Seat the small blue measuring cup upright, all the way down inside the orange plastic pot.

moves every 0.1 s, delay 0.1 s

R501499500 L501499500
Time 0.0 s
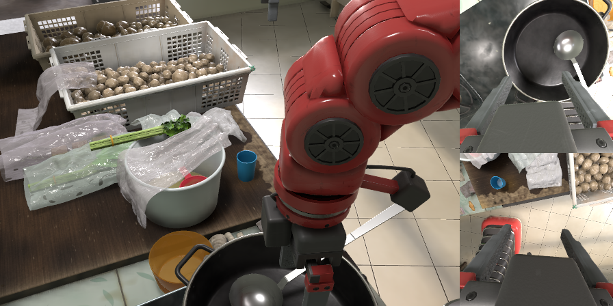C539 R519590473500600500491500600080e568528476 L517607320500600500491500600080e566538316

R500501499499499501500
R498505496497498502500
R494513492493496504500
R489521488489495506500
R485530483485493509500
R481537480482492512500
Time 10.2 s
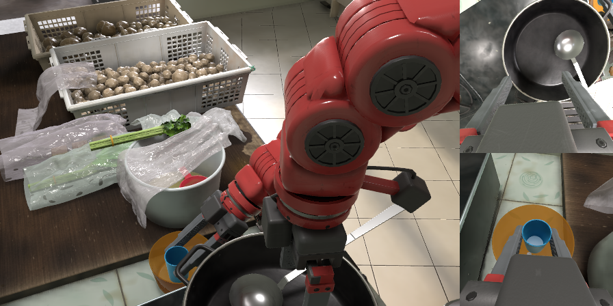C539 R474664373429563470461500592040e568606412 L517607320500600500491500600080e566539316

hold
hold
hold
R503494501
R504490501
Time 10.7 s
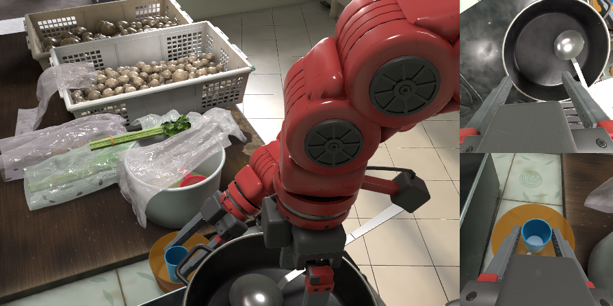C539 R474664373429563470461500592049e568606412 L517607320500600500491500600080e566539316

R506481502
R509474504
R514464504
R517455508500500501531
R522451509
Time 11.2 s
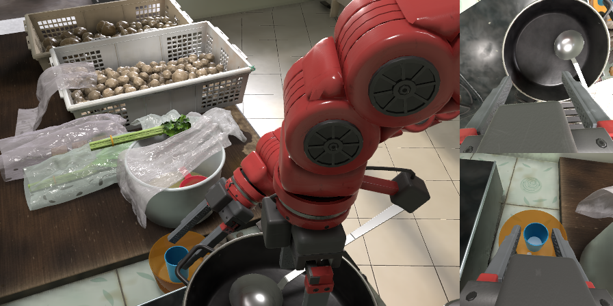C539 R478656374429563469460500592049e573607410 L517607320500600500491500600080e566539316

R525450512
R525454512
R523461511
R518470508
R513480506
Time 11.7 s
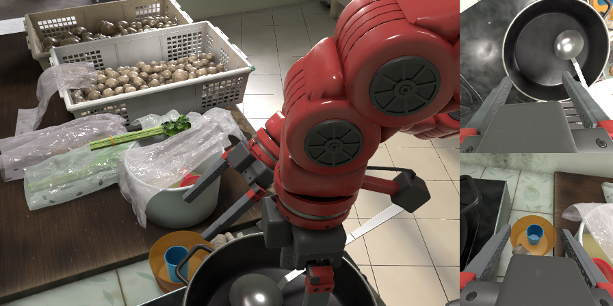C539 R486638378428563469460500592080e584603402 L517607320500600500491500600080e566539316

R509488503500500499500
hold
hold
hold
hold
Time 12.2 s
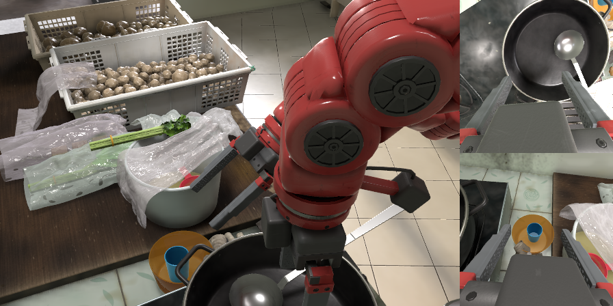C539 R488634379429563469461500592080e587601399 L517607320500600500491500600080e566539316

hold
hold
hold
hold
hold
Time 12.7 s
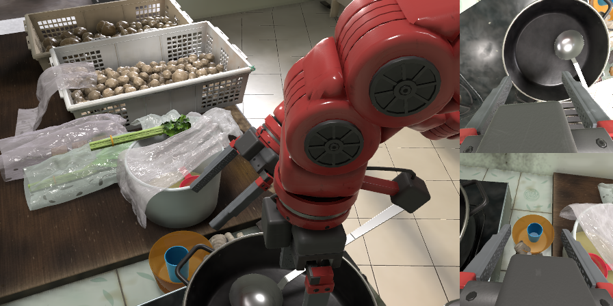C539 R488634379429563469461500592080e587601399 L517607320500600500491500600080e566539316

hold
hold
hold
hold
hold
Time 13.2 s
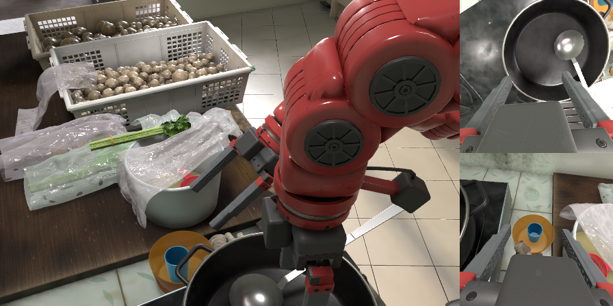C539 R488634379429563469461500592080e587601399 L517607320500600500491500600080e566539316

done
